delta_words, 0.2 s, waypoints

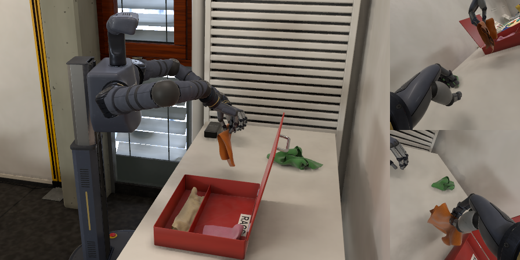R 140 717 1776, 6 100 2, 97 -7 25, 0, tips 16 41 124, 20 55 125, 4 56 125, -13 51 122, -28 52 109. L 208 844 2092, 22 81 -55, -47 58 67, 18, tips 15 -30 124, 21 -63 126, 4 -63 125, -12 -64 122, -28 -66 109. Base. Camera 1747, 0 38 93, 100 0 0

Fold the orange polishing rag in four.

R left 21 up 3 near 26 cw 5 tipleft 2 close 1t502521491i499488495m500493497r500499500l500500500 L right 0 close 1t500501500i500500500m500500500l500500500 B500500500
